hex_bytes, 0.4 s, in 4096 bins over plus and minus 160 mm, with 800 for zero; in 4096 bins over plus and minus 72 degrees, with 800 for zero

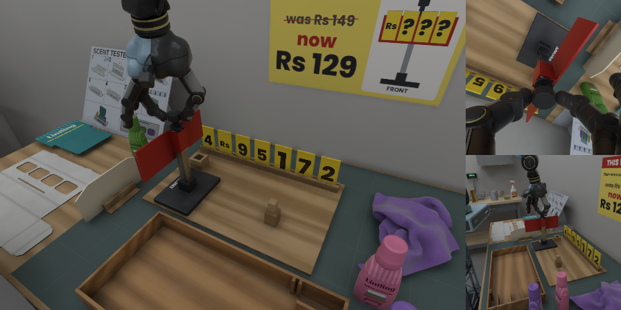R -141 258 538, -1 98 21, -100 -3 9, 29, tips 0 -26 176, 30 95 176, 0 26 178, -30 101 174. Camera 1349, -3 57 82, 100 5 0

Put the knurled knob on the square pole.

800800800800800800B958007A58018009407448008548078008EF754
